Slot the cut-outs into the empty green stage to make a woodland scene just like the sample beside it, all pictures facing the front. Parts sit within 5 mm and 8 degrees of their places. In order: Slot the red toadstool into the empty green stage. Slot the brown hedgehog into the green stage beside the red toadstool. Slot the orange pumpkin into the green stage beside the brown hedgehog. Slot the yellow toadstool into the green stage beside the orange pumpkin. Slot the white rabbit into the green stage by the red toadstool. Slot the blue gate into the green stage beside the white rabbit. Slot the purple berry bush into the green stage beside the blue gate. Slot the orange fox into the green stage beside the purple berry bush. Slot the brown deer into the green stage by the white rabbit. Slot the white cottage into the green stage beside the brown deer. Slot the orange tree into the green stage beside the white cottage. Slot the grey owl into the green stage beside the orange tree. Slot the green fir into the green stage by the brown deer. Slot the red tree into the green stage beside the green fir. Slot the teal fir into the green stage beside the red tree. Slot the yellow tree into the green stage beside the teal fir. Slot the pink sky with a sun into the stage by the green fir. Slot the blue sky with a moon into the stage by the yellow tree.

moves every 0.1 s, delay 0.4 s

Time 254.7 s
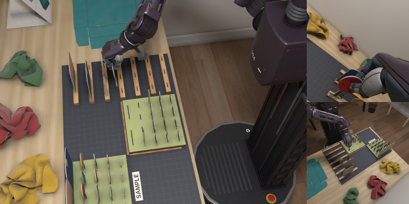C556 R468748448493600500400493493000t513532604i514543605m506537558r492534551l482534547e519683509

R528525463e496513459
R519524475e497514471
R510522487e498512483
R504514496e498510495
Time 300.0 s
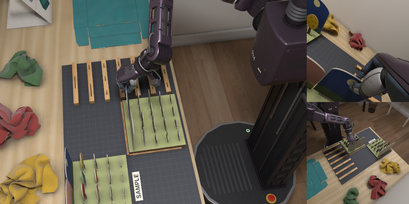C556 R476761437493600499400493498000t513532604i514543605m505537557r492535551l482533547e514690499

hold
hold
hold
hold
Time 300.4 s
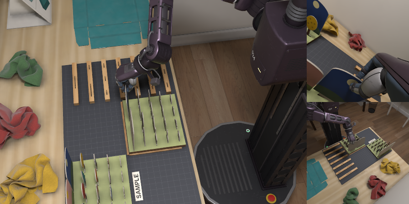C556 R476760437493600499400493499000t513532604i514543605m505537557r492535551l482533547e514690499

hold
hold
R501500499500498500500
R500501499500497500500
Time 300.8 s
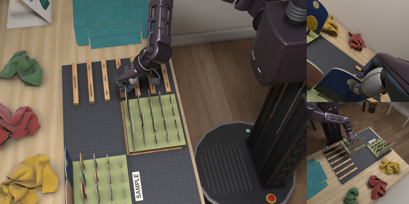C556 R476760437493600499400493499000t513532604i514543605m505537557r492535551l482533547e514690499

R500501499500495500500
R500501499500495500500t500505499
R501501500
R501502499
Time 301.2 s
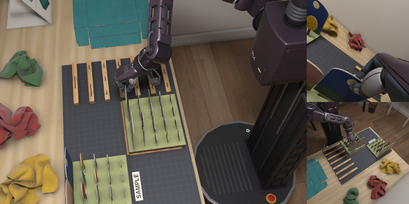C556 R476760437493600499400493498000t513532604i514543605m505537557r492535551l482533547e514690500

hold
hold
hold
hold
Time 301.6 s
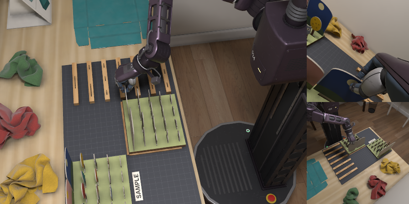C556 R476760437493600499401493492000t513532604i514543605m505537557r492535551l482533547e514690501

hold
hold
hold
hold
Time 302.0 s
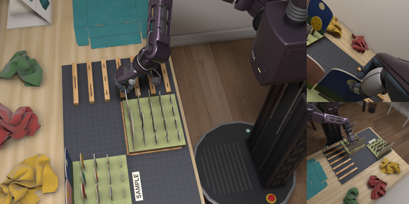C556 R476761437493600499401493492000t513532604i514543605m505537557r492535551l482533547e514691501

hold
R501499500499500500500
R502499501
R502499502498501500500
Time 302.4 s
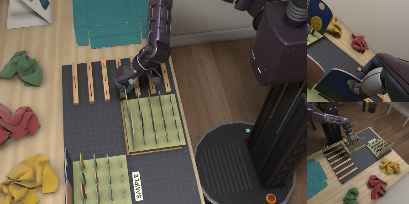C556 R476761437493600499401493492000t513532604i514543605m505537557r492535551l482533547e514691501

R502499501
hold
hold
hold
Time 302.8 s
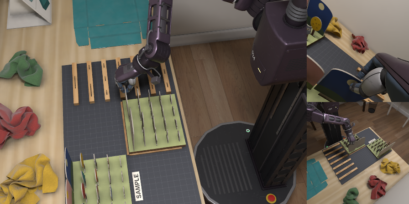C556 R476761437493600498401493492000t513532604i514543605m505537557r492535551l482533547e514691502

hold
R501499500
hold
hold
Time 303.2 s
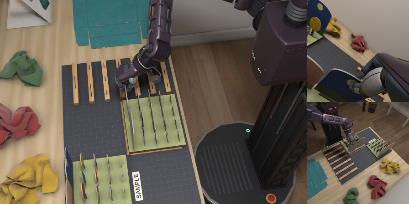C556 R476761438493600497400493493000t513532604i514543605m505537557r492535551l482533547e514691502

hold
R502499498500501500500
R503500498
R503500498
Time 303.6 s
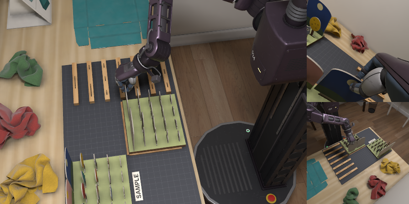C556 R476761438493600497400493493000t513532604i514543605m505537557r492535551l482533547e514691503

hold
hold
hold
hold
